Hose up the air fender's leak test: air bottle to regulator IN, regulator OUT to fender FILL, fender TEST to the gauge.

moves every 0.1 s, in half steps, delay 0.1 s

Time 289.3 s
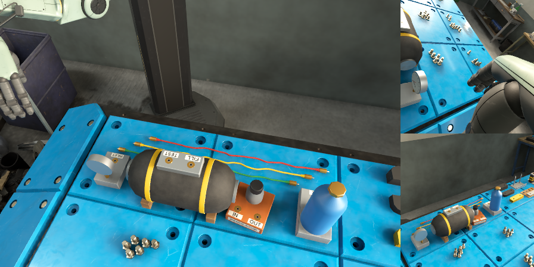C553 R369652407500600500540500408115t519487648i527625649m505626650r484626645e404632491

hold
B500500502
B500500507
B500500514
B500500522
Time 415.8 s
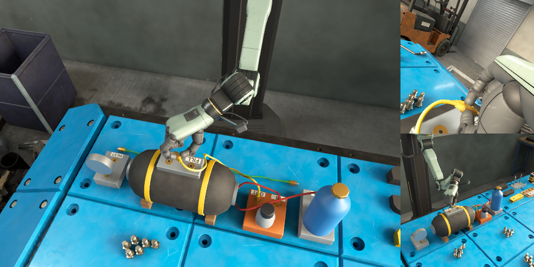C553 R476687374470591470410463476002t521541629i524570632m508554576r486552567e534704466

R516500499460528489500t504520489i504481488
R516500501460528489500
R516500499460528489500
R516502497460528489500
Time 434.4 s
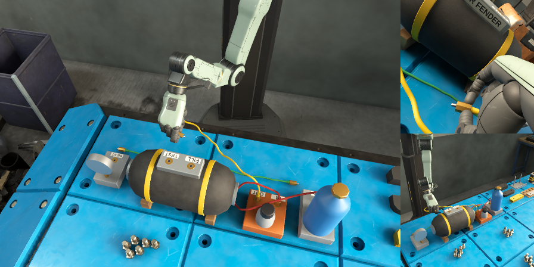C553 R471723421494600497474495404003t523540628i525569631m508554575r486552567e522722503

R538476491507454524500m500500501r500500501
R540474491503456526500t502509496i502491495
R542470489499456528500t501507497i501493496
R546466490495456528500
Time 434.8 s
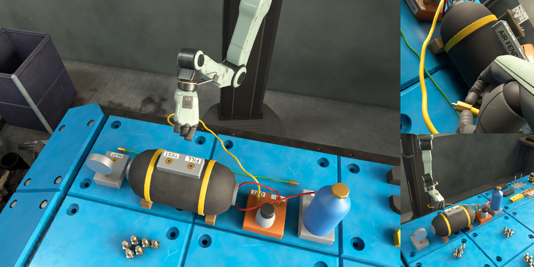C553 R479717419474596495510497401003t523540628i524569631m508554576r486552567e524722500

R548462488491456530500
R549462486487458530500t501509496i502491495
R547462486487458530500t501510496i502489495
R547460484485458532500t501512495i502488494
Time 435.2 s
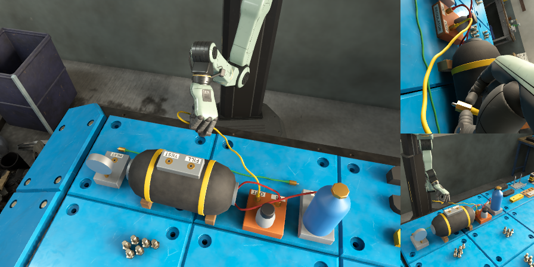C553 R489709415457587476543496410003t523540628i524569631m508554576r486552567e528723500

R545458482483460529500t501514494i502487493
R541456475481462527500t502515493i503486492
R537454467477462527500t502516492i503485491
R533452461473462525500
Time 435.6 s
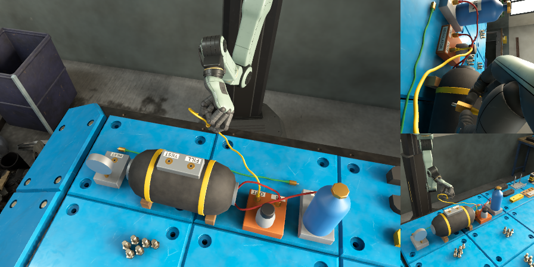C553 R499698409449571450569498427002t523540628i524569631m508554576r486552567e531724501

R529452457471462523500
R525454459471466521500
R521460463473472517500
R515472474482480511500
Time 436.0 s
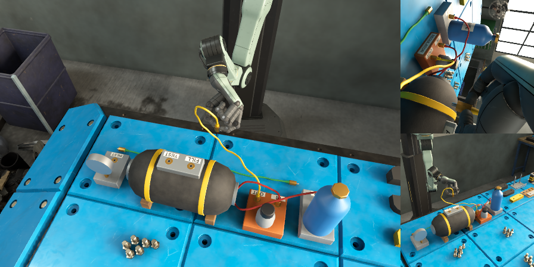C553 R505687399456549425586499449002t523540628i524569631m508554576r486552567e530723500

R509482484490486508500
R504492492494494504500
Rt502513494i503486493
Rt501509496i502490495m500500499r500500499
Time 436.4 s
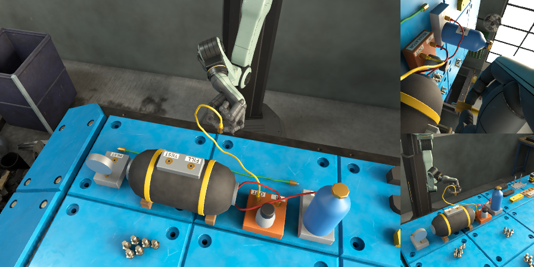C553 R507683395460541418590500456002t523540628i524569631m508554576r486552567e530723499

Rt501506497i501493496
hold
hold
Rm500500501r500500501
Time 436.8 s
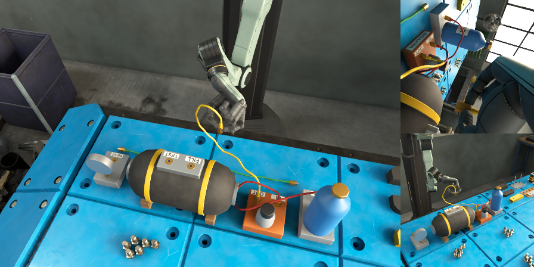C553 R507683396460540418590499456003t524539628i525569631m508554575r486552566e530723499

R498500500
R488498492502504500500
R477498479502512500500
R459496465502520500500
R446494452502526498500t500508497i501492496
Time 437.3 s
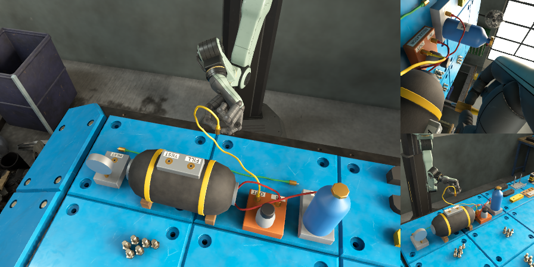C553 R504683393456541420588500452003t524539628i525569631m508554576r486552567e529722498

R446496450502524498500t500510496i501491495
R452498450500518500500t501511495i502489494
R462500451t501513494i502488493
R472502453t502514494i503486493
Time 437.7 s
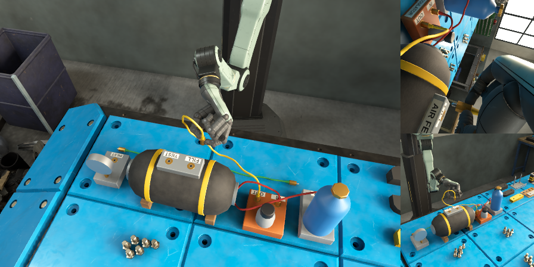C553 R492683383444543429579500438003t523540628i524569631m508554576r486552567e526718490

R476502453t502516493i503485492
R477502457
R481504467i500485491
R489502480
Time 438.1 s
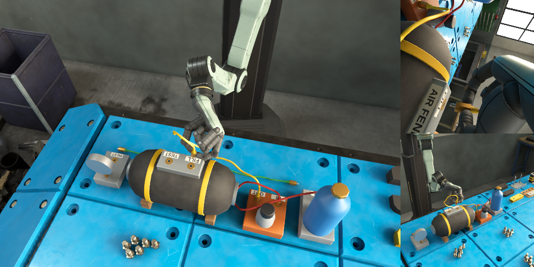C553 R486683373444543429578500437002t523540629i531568631m508554576r486552567e523714484

R496500490
Rt504512494i494490494
Rt505508496i493494497m500500499r500500499
R500500502i494494497
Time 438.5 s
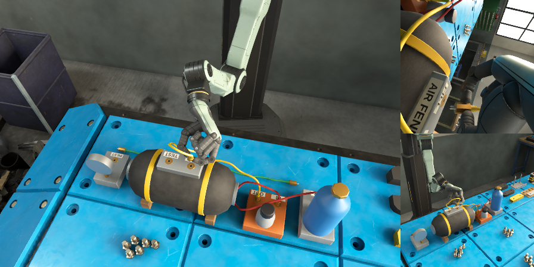C553 R485684370444543429578500438001t521540629i532567630m508554576r486552567e522713483

Ri498494497
hold
hold
hold
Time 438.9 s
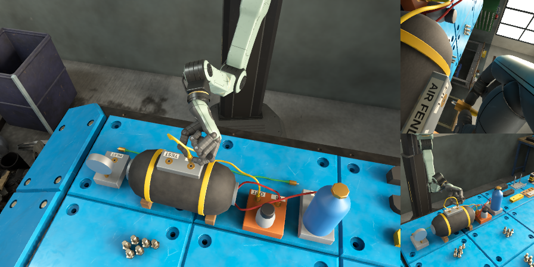C553 R484684370444543429578500438003t525539628i524569631m508554575r486552566e522713483

R500504498502502506500
R500508496504502512500t500507497m500500501r500499501
R502510494504500514500
R502510496504500514500
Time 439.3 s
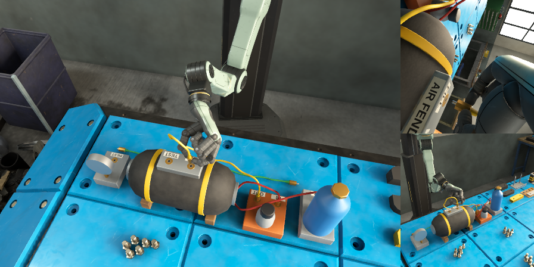C553 R484684369441541430578504437003t525540628i524569631m508554575r486552567e523713483

R502508498
hold
hold
hold
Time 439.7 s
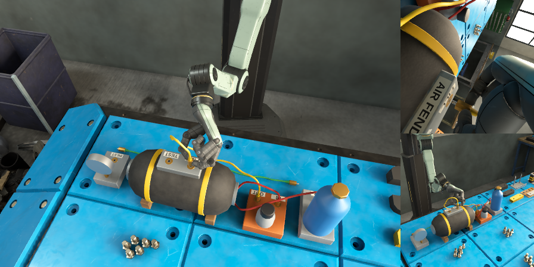C553 R484686369439538431577510437003t525540628i524569631m508554576r486551567e525713483

R500502502496500500500
R498504502494500500500
R498506502
R500506500498500500500
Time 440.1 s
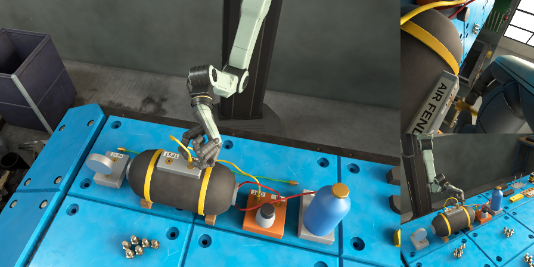C553 R484687369439536430577508437003t525540628i524569631m508554576r486551567e525714484

R500508500
R500508500
Rt500509496i502491495
Rt500511495i502490494
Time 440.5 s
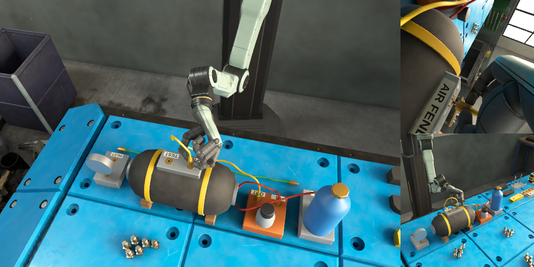C553 R484687369439536430577507437003t524540628i524569631m508554576r486551567e525715485

Rt500512495i502488494
Rt501514494i503487493
R500504500t501515493i503485492
Ri503485491
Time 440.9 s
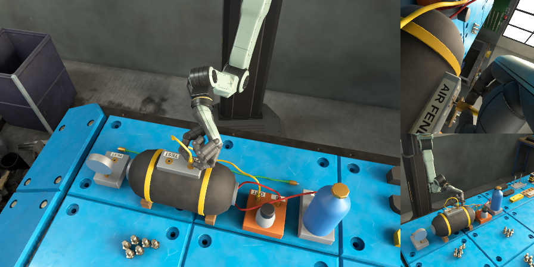C553 R484687369439536429577507437002t523541628i525569631m508554576r486551567e525715485

Ri502484491
Rt502515493
hold
hold
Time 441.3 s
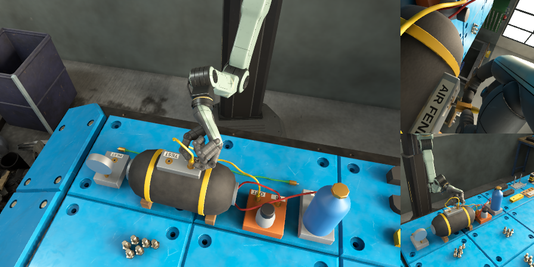C553 R485687369439536429577507437002t522541628i531569631m508554576r486551567e526715485

hold
hold
Rt506516491
hold
hold
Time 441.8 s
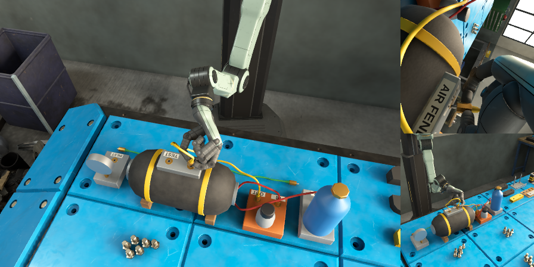C553 R485687369439536430577507437001t521541629i532568631m508554576r486551567e525715485

Ri496485490
hold
hold
Rt507516491i501486492
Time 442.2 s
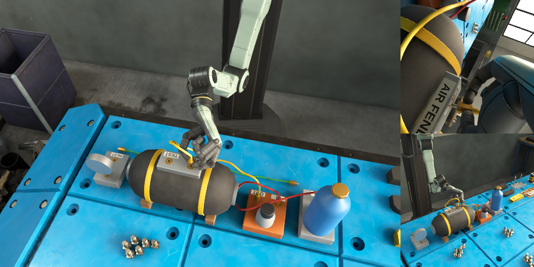C553 R484687369439536430577507437002t521540628i527569631m508554576r486551567e525715485

hold
hold
Rt504516492i496483489
hold
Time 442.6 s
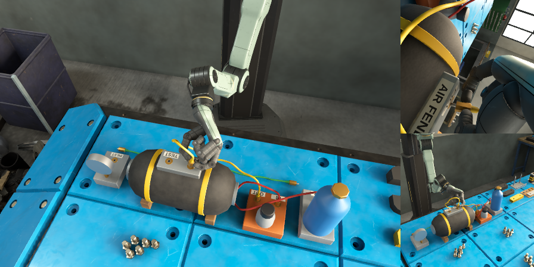C553 R485687368439535429577507437002t524540628i533569632m508554576r486551567e525715485

hold
hold
hold
hold
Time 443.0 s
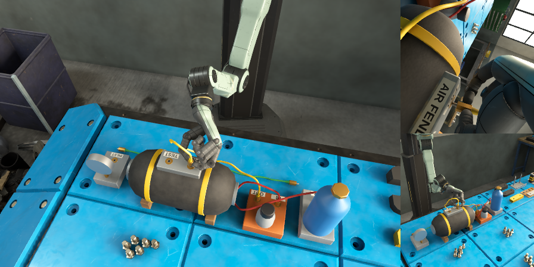C553 R484687369439536430577507437002t523540628i529569631m508554576r486551567e525715485

Rt506516492i499484490
hold
hold
R500502500
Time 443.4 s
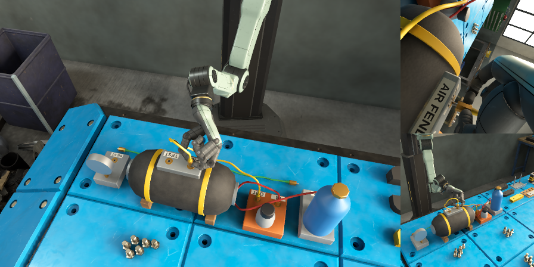C553 R484687369439536430577507437002t525540628i527569631m508554576r486551567e525715485

R500498500i501485491
R500494500
R500494500t502511495i500489494m500500499r500501499
Rt499507498i499493496
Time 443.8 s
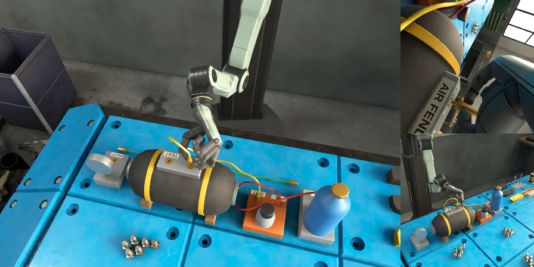C553 R484687369439536430577508437002t526540628i527569631m508554576r486551567e525715485

hold
R500498500
Rt500507497r500500501
hold
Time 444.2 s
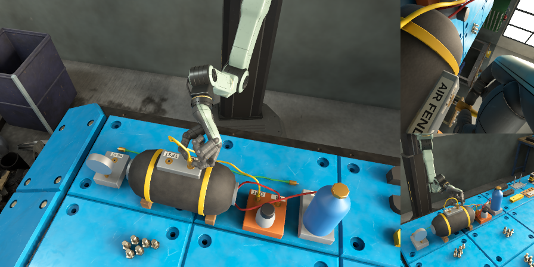C553 R484686369439536430577507437003t525540629i525569631m508554575r486552566e525715485

hold
R502500500502500502500
R502500500506500504500
R502504500508500502500
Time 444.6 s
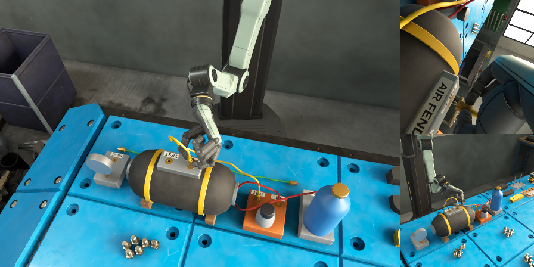C553 R484686369439536430577508437003t525540629i525569631m508554575r486552567e525715484

R502508500
R500508500502500502500
R500508500
Rt500507497m500500501
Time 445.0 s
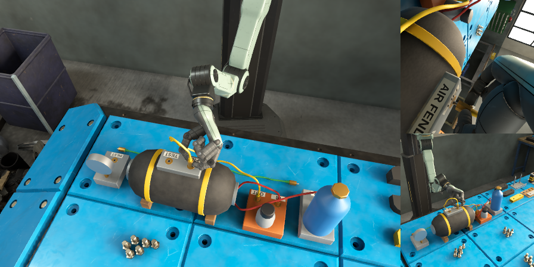C553 R485687369438537431577512437003t525540628i524569631m508554575r486552567e525714483

R500506500t500509496i501491495
Rt501511495i502489494
Rt501512494i502488493
Rt502514493i503486492
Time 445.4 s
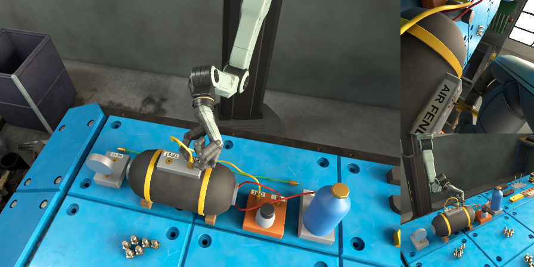C553 R485688369438537431577512437002t524540628i524569631m508554576r486552567e525714484

Ri503485491
Rt502515493
hold
R498504500500502498500t502520490i504481488r500499500
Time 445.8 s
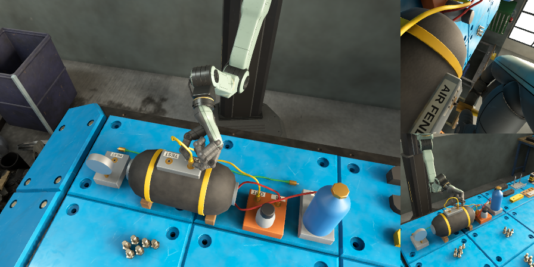C553 R485688369438537431577512437002t524540628i524569631m508554576r486552567e525714484

R498508500500514498500t503525485i505476483
R496510500500522500500i506475483
R498512500500520500500t505526485i506474482
R496516500
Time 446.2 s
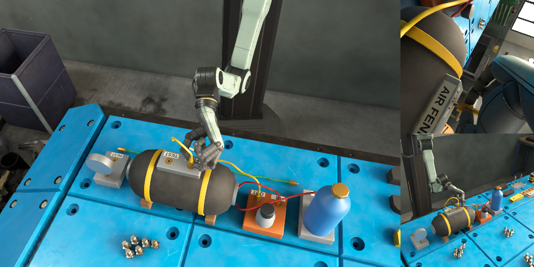C553 R485688369432538437571511431002t523541628i525569631m508554576r486551567e528715484

R494518500500486498500
R494520502500466498500
R492520502500460498500
R492520502502470498500
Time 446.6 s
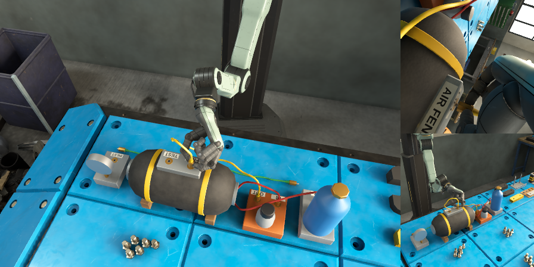C553 R485689369438537431577510436001t522541628i524569631m508554576r486551567e526715485

R494520500502500498500
R496522496502528498500
R496524496502540500500t504526485
R496524498502530500500
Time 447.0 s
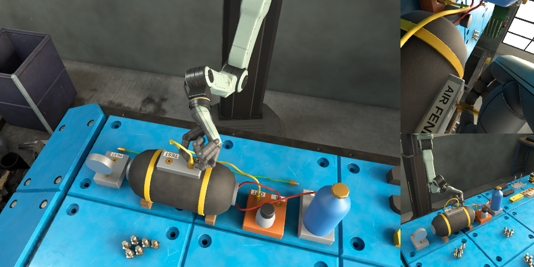C553 R485689369440538429578509438001t522541628i524569631m508554576r486551567e525715485

R494524500502500500500
R492524502500472500500
R490524502500462498500
R490524500502470498500
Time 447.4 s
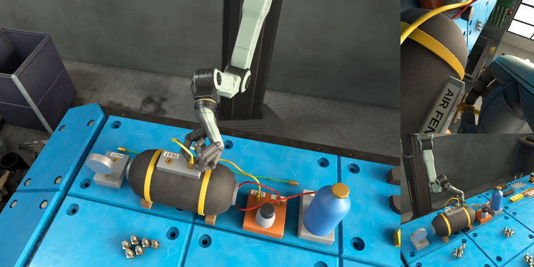C553 R485690369438537431577508436001t520542628i524570631m508554576r486551567e526716486

R492522498502500500500
R494522498504522500500
R494522498504518500500
R494522498
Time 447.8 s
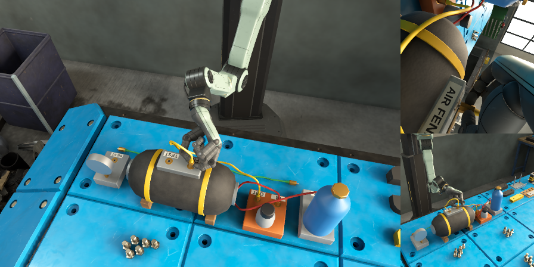C553 R485690369441537428579508439001t520542628i524570631m508554576r486551567e525715486

hold
hold
hold
hold
R492522498502518500500
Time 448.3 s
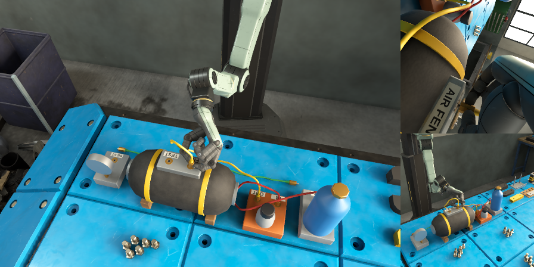C553 R485690369439537430578508437001t520542628i524570631m508554576r486551567e526715486

R492524498502530500500
R492524502502506500500
R490524502502476500500
R486524502502462500500
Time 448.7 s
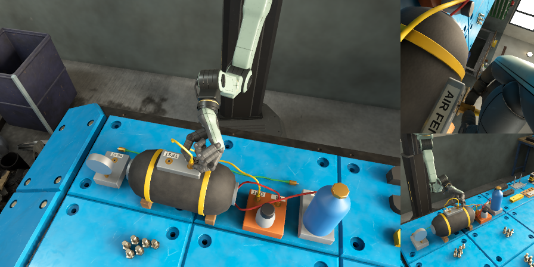C553 R485690370433537436571508430001t519542628i524570632m508554576r486551567e528716486

R488522502502464500500
R490520500502494500500
R492520498504522500500
R494520498504522502500
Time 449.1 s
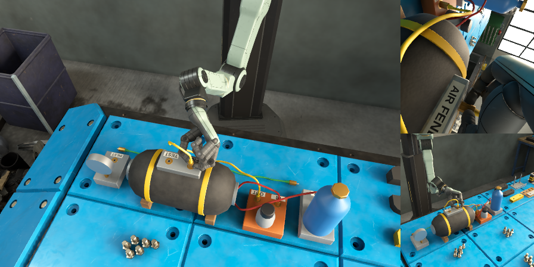C553 R485691369446537424583507445001t520542628i524570631m508554576r486551567e523715486

hold
R492520500
hold
hold
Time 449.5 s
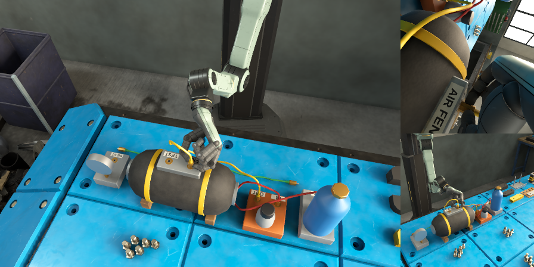C553 R485691369439537430578508437001t520542628i524570631m508554576r486551567e526716486

R494514500
R496506500
R498500500
R498494500
R500494500
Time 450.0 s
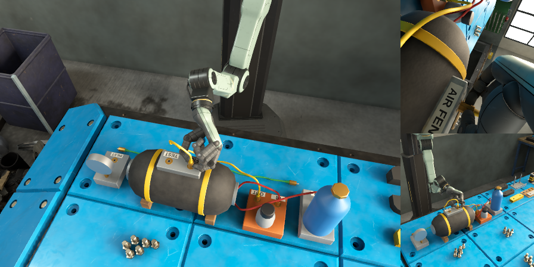C553 R485691369439538430577508437001t521542628i524570631m508554576r486551567e526716486

hold
hold
R500498500
R500502500t503520489i505479487
Rt501507497i502492497
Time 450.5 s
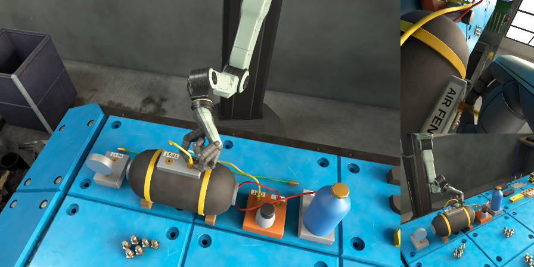C553 R485690369439538430577509437001t522542628i524569631m508554576r486551567e526716486

Rt500499500i500500501
R500502500500500500500i500501500
Rt500499500
Ri500501499
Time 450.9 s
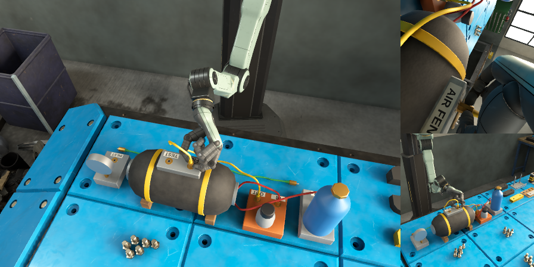C553 R485690369439538430577509437004t521539629i524570632m508554576r486551567e526716486

R498502498t500498499i499503499
Rt501494500i499508499m500499504r500499503
Rt501491501i499509499m500499507r500497507
Rt501495500i500505499m500500507r500497508
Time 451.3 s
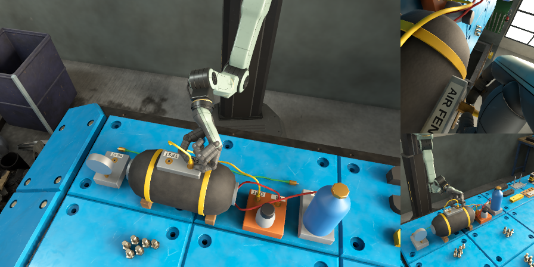C553 R485691369439538430577509437010t522536628i523576631m508553578r486551569e526716486

Rt501500500i500501500m500500507r500498508
Rt500503500i500498500m499500506r500500505
Rm499499505r500500503
Ri500499500m500499503r500500502
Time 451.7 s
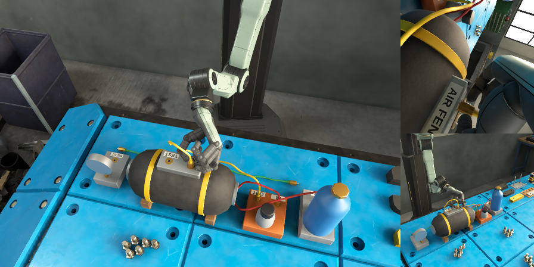C553 R485691369439538430577509437013t522534629i523579630m508553587r486548578e526716486

hold
R500500502m500500501
R504496506
R510490512
R519482527
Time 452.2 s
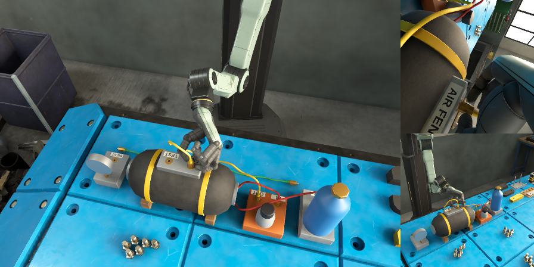C553 R485690370439538430577509437011t522535629i523578631m508552589r486548580e526716486

R527478543
R528482565
R527492585
R521502601
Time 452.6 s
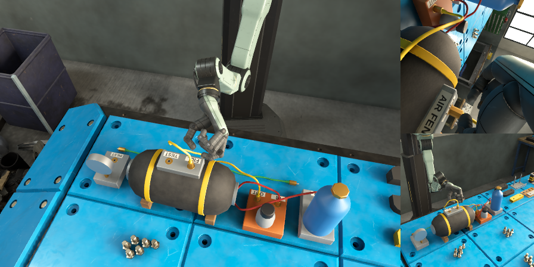C553 R490686379439538430577509437011t522535629i523578631m508552589r486548580e528719490

R512512610
R496522612
R482530607
R467540601502504496500
